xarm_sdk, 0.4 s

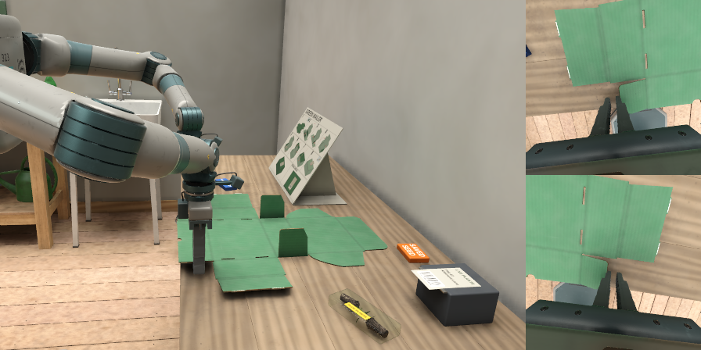R 540 -239 36, 0 -1 -100, 0 -100 1, 13. L 537 180 35, 0 1 -100, 1 -100 -1, 13. Base. Camera 483 -1150 542, 20 93 -30, 98 -19 5
right.set_servo_cartesian([539.5, -239.4, 35.9, 179.5, -0.1, 0.1])
right.set_gripper_position(84)
left.set_servo_cartesian([536.7, 180.3, 34.5, -179.3, 0.0, 0.4])
left.set_gripper_position(84)
base.move(0.0, 0.0, 0.0)

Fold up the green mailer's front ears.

right.set_servo_cartesian([538.6, -185.5, 68.2, 180.6, 0.0, 0.6])
right.set_gripper_position(93)
left.set_servo_cartesian([536.8, 125.8, 66.8, -179.8, 0.0, 0.4])
left.set_gripper_position(93)
base.move(0.0, -0.2, 0.0)
